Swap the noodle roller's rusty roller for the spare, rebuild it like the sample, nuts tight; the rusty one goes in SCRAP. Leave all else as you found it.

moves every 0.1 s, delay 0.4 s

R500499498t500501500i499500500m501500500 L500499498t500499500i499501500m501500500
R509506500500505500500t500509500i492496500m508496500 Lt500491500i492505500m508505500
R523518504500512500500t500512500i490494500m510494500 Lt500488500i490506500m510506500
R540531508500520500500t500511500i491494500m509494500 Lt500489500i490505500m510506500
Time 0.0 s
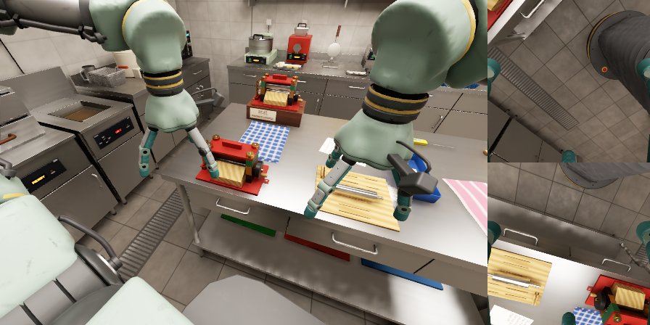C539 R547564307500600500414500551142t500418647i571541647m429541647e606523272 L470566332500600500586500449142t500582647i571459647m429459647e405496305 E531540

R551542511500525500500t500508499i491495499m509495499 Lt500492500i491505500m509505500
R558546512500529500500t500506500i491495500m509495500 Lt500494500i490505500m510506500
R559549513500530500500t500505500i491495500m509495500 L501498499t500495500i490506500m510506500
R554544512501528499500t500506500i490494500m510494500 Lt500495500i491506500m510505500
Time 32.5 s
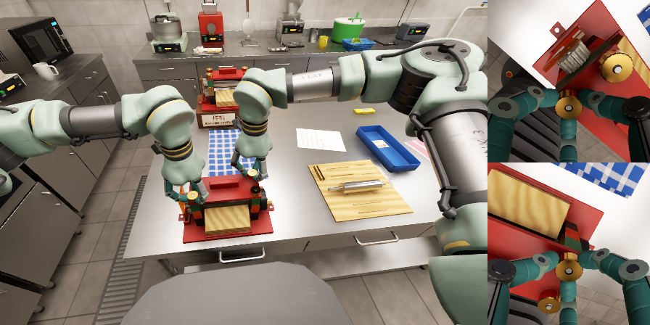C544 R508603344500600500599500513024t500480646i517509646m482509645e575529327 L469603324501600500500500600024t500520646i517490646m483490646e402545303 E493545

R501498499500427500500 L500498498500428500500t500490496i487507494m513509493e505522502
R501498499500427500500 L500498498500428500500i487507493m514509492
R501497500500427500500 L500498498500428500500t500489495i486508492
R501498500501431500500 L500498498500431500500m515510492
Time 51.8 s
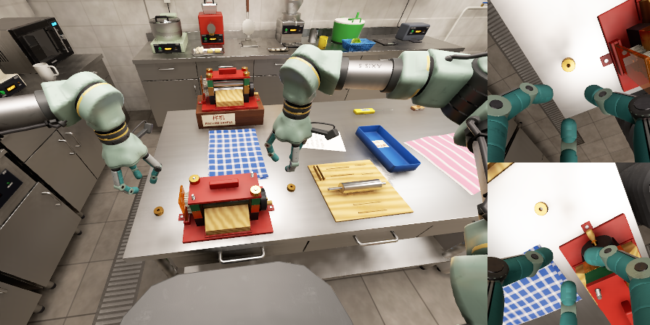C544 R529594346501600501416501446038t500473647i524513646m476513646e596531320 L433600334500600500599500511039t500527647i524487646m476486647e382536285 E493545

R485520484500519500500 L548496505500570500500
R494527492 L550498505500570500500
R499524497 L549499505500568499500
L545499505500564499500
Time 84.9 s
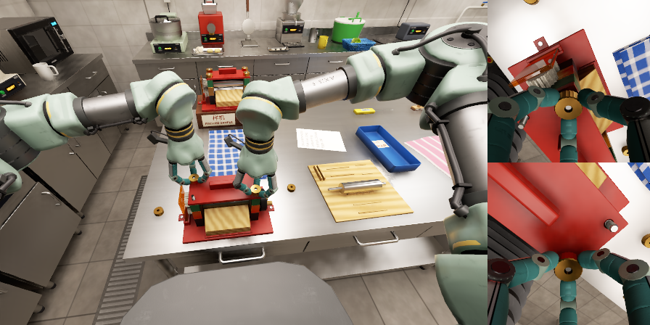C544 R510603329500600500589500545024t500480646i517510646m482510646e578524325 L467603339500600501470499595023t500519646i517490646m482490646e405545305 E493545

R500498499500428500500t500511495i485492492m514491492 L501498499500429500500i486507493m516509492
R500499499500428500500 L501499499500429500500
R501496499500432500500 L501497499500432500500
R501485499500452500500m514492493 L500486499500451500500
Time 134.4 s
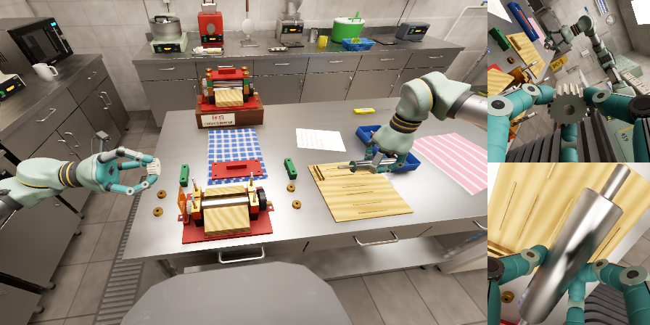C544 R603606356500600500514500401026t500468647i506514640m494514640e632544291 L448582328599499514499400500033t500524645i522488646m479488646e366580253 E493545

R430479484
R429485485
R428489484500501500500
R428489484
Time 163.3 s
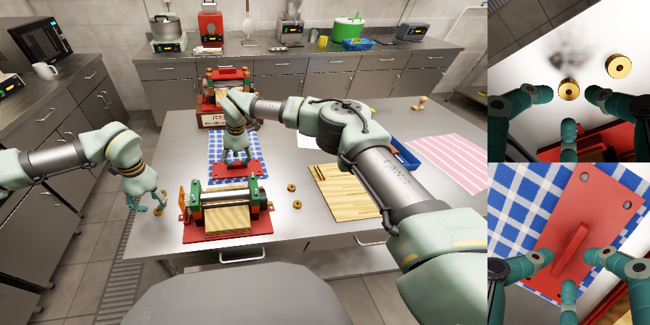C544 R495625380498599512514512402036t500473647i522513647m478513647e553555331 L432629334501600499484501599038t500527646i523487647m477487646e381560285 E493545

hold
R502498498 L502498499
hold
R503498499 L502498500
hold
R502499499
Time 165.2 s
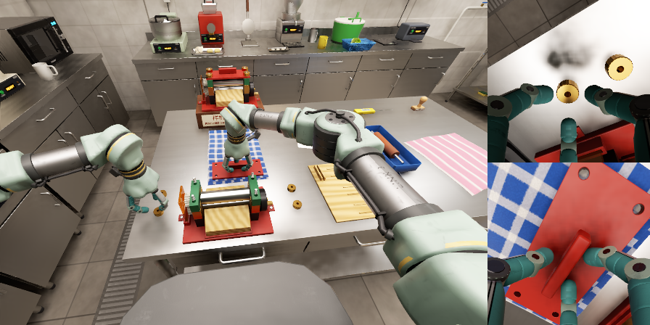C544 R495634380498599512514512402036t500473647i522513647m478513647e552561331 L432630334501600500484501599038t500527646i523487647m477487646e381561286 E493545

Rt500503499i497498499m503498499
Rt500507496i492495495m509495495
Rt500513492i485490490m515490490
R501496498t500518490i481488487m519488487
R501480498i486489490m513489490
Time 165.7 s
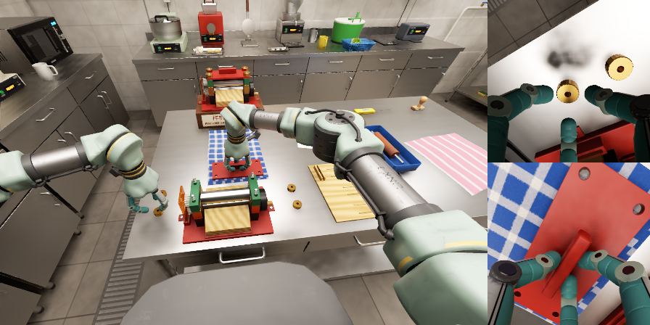C544 R495634380498599512514512402019t500482648i514510647m485509647e552561331 L432630334501600500484501599038t500527646i523487647m477487646e381561286 E493545

R501462499t500519490i491489493m509488493
R501443499t500517492i489489492m511489492
R501432498
R501428496m512489491
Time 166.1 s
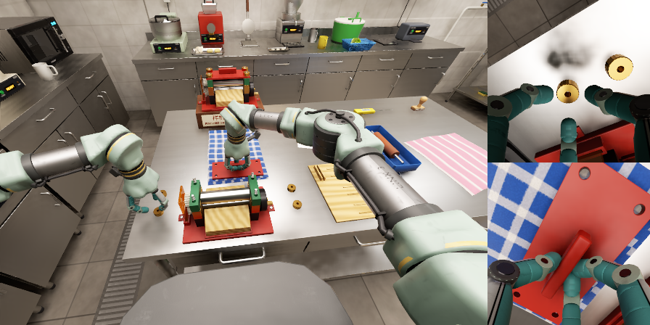C544 R495634380498599511514512402009t500483646i506508642m494508643e552561331 L432630334501600500484501599038t500527646i523487647m477487646e381561286 E493545

R501428493
R499434483
R497441471t500517491i489489491
R495456455e513475496
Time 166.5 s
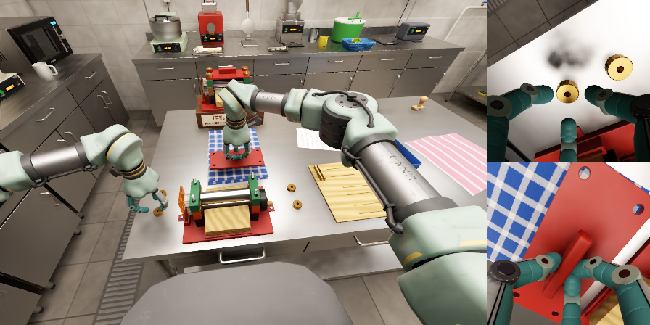C544 R495617380498599512514512402009t500483646i506508643m494508643e553551331 L432630334501600500484501599038t500527646i523487647m477487646e381561285 E493545

R494470443
R493487435
R492497433
R492504432
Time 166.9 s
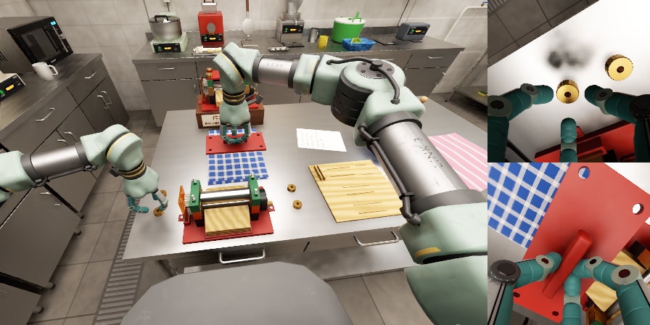C544 R494596374498599512514512402008t500483646i506508643m494508643e555537330 L432630334501600499484501599038t500527646i523487647m477487646e381561285 E493545

R492506433
R493506439
R494505448
R496502466500501500500
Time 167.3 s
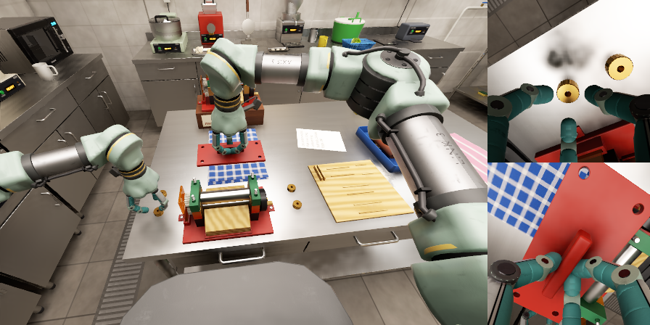C544 R492592354498599512514513402008t500483646i506508643m494508643e561533330 L432630334501600500484501599038t500527646i523487647m477487646e381561286 E493545

R499500482
hold
hold
hold
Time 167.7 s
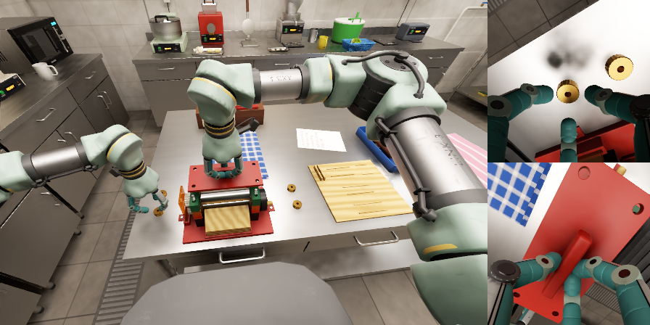C544 R490594335498599512514512402008t500483646i506508643m494508643e561534330 L432630334501600500484501599038t500527646i523487647m477487646e382561286 E493545

R501499499498499500500
R500500499497498499500
R500503499
R500504499
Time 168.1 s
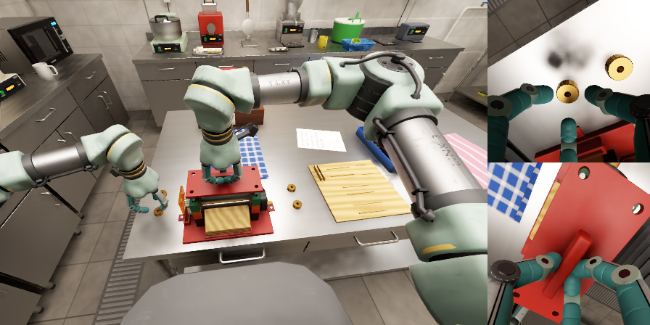C544 R489595332499599512513512402008t500483646i506508643m494508643e560534330 L432630334501600499484501599038t500527646i523487647m477487646e382561286 E493545

R501505499
R501505499500500500500
hold
hold
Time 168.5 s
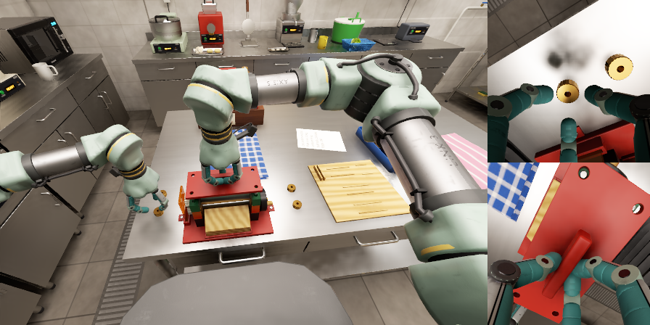C544 R489596332499600509515509402008t500483646i506508643m494508643e560535330 L432630334501600500484501599038t500527646i523487647m477487646e382561286 E493545

hold
hold
R501501499500501500500
R502504499
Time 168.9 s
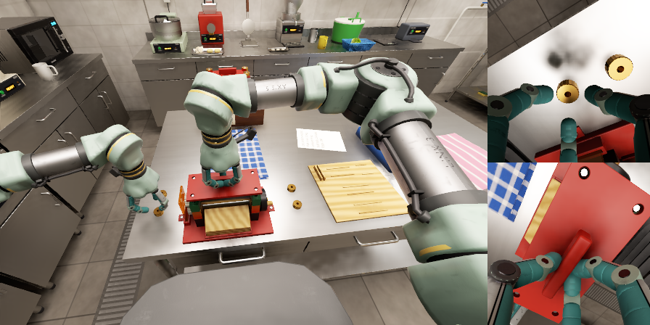C544 R489598332500600509515509402008t500483646i506508643m494508643e559536330 L432630334501600500484501599038t500527646i523487647m477487646e382561286 E493545

R502508499
R502508499
R501506499501500500500
hold
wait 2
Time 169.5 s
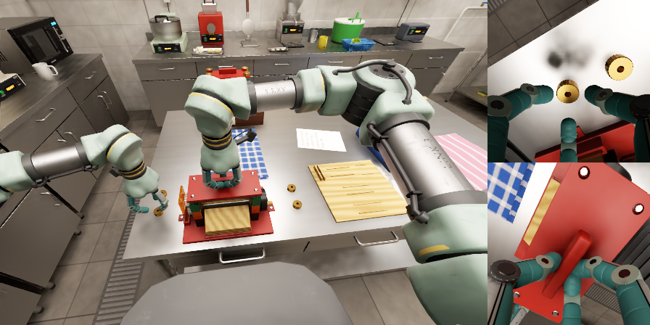C544 R489600332500600509514509401008t500483646i506508643m494508643e559538331 L432630334501600500484501599038t500527646i523487647m477487646e382561286 E493545

R501499498
R501501499
hold
R502500499
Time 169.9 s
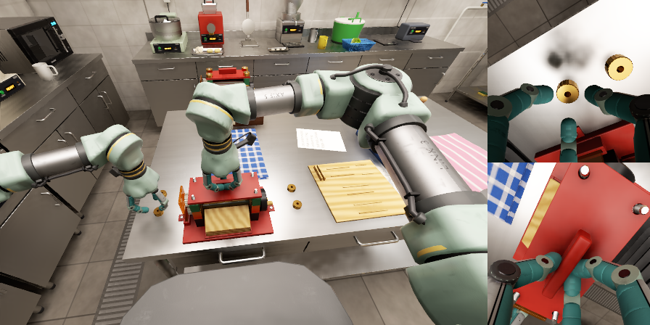C544 R489602332500600510514510401008t500483646i506508643m494508643e559539331 L432630334501600500484501599038t500527646i523487647m477487646e382561286 E493545

hold
hold
hold
hold
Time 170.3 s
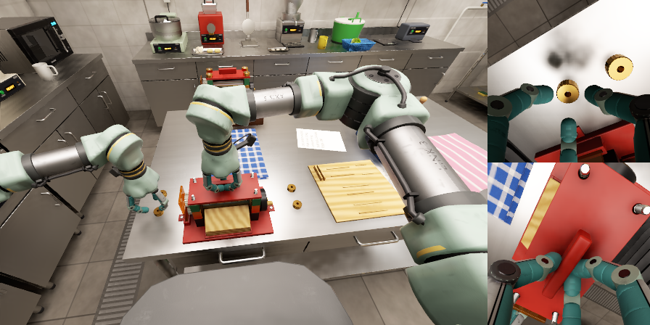C544 R489603332500600510514510401008t500483646i506508643m494508643e559540331 L432630334501600500484501599038t500527646i523487647m477487646e382561286 E493545

hold
R501500499t500509496i494494496m506494496
Rt500499500i499500500m501500500
Rt500498500i501501500m499501500
R501498499t500497500i502501500m498501500
R501486499t500497500i503502500m497502500
R503473500t500493500i509504501m491504501
R510470503500498500500i512504502m488504502
R521477507499496500500t500495500i512503503m488503503
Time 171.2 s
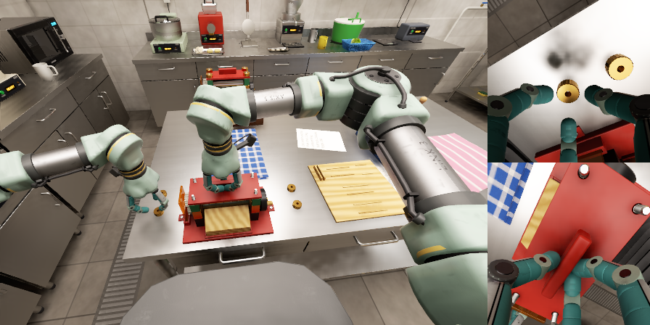C544 R489603333500600510514510401012t500481647i507509643m493509643e559540331 L432630334501600500484500599038t500527646i523487647m477487646e381561286 E493545

R539487515498492499500i509502502
R555494523498489499500m495501502 L502498499
R568498530497486499500
R574499533497485499500m498500500
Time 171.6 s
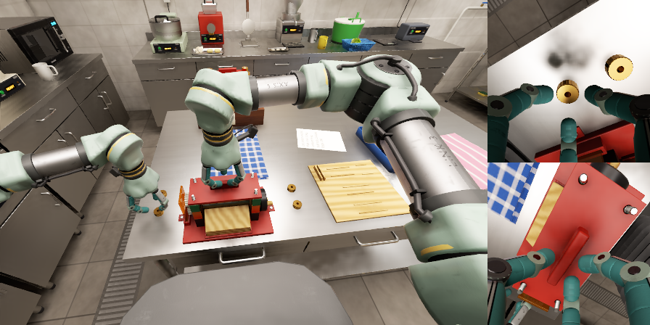C544 R490596333500600510515510402028t500474647i516512645m484512645e560535330 L432630334501600500484501599038t500527646i523487647m477487646e382561286 E493545

R576499533497484499500
R576499533497484499500
R572504531497484499500
R567512529497484499500
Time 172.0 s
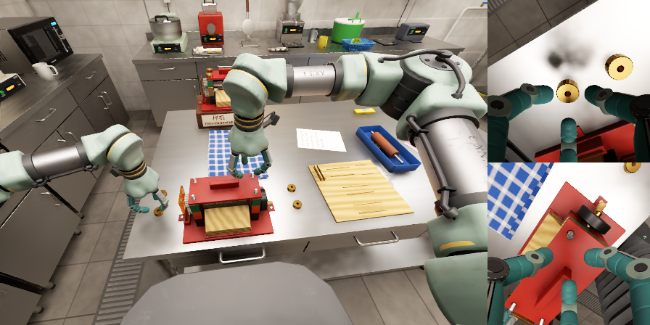C544 R508594341500600507527507404037t500473647i523514646m478514647e575533328 L432630334501600500484501599038t500527646i523487647m477487646e382561286 E493545

R553529523497483499500
R539546517497483499500
R522563509498486499500
R511572504499491500500
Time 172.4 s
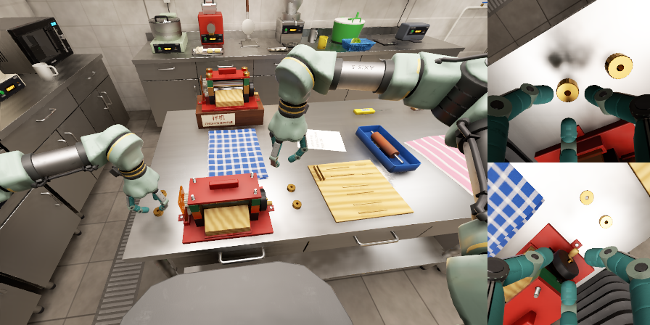C544 R532595353500600503544503410038t500473647i523514646m477513646e594533322 L432630334500600500484500599038t500527646i523487647m477487646e381561286 E493545

R503569500
R501558499
R500536498
R500517499
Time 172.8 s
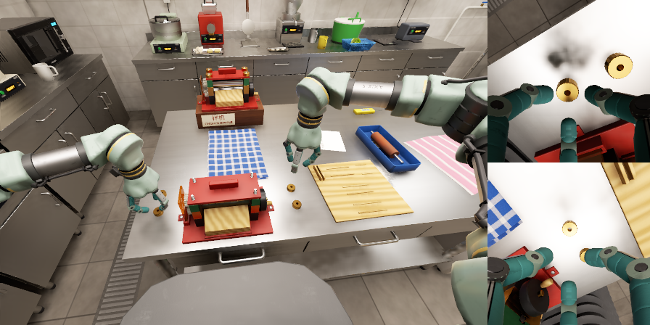C544 R544610359500600500560500420038t500473647i523514646m477513646e602539319 L432630334500600500484501599038t500527646i523487647m477487646e381561286 E493545

hold
hold
hold
hold
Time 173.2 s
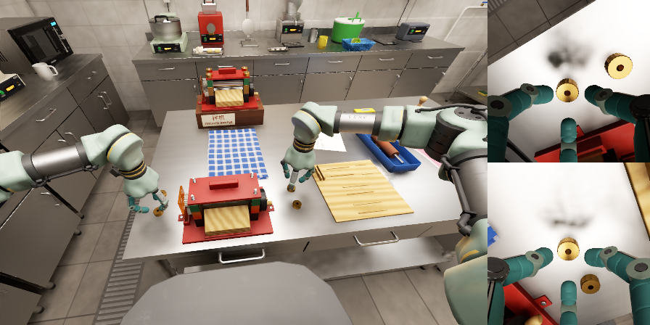C544 R545629359500600499561500421038t500473647i523514646m477513646e602552320 L432630334500600500484501599038t500527646i523487647m477487646e381561286 E493545

hold
hold
R499498499
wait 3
R500509499 L500509498
R501520499500500499500 L501519498
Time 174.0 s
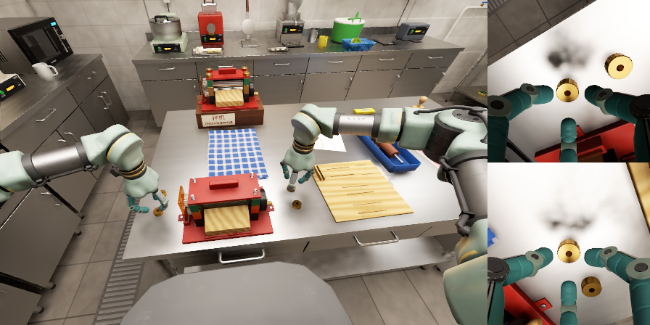C544 R545629359500600500561500421038t500473647i523514646m477513646e601552320 L432630334500600500484501599038t500527646i523487647m477487646e381561286 E493545

R501526499 L501525497500500501500
R501523499 L501522498
R501514499 L501514498
hold
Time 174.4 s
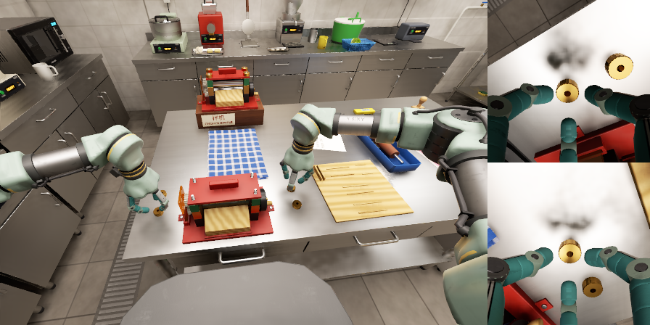C544 R545631359500600500561500421038t500473647i523514646m477513646e601553321 L432631334500600500484501599038t500527646i523487647m477487646e381561286 E493545

hold
hold
R500500499
hold
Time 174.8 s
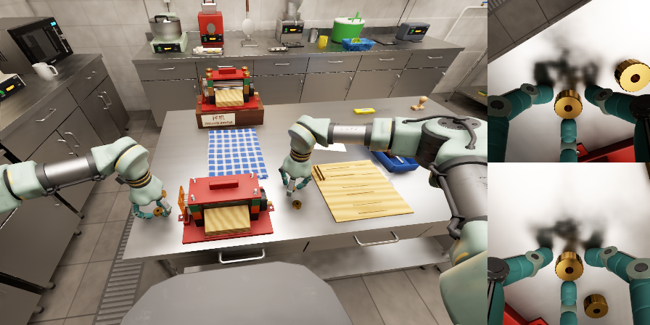C544 R545638359501600500561499421038t500473647i523514646m477513646e600557321 L433638333500600499484501599038t500527646i523487646m477487646e382566286 E493545

Rt500505500i497497500m504498500 Lt500496500i496502500m504502500
hold
Rt500505500m504498500 Lt500496500i496502500
Rt500505500i496498500m504498500 Lt500496500i496502500m504502500
Rt500505500i496498500m504498500 Lt500496500i496502500m504502500
Rm504498500 Lt500496500
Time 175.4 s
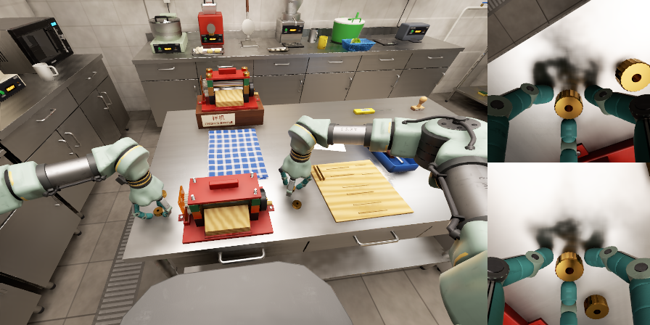C544 R545638359500600500561500421037t500474647i522514646m477513646e600558321 L433638334500600500484500599036t500526646i523487646m478487646e382566286 E493545

Rt500503498i496498498m504498498 Lt500498499i496502498m503502498
Rt500507496i490495495m510494495 Lt500493497i490506495m509505495
Rt500512494i484491491m516491491 Lt500489495i485509492m515509492
Lt500488495i485509492m515509492
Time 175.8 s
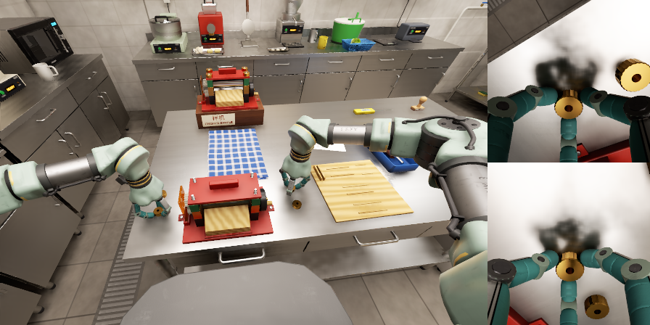C544 R545638359500600500561500421027t500480647i519511647m481511647e600558321 L433638334500600500484500599027t500522646i519489647m482489646e382566286 E493545

R501491499500496500500 L500489498500497500500
R501477498500491500500 L500472498500491500500
R500459499500478500500 L500450500501479500500t500489495
R500447499500460500500 L500433500500464500500
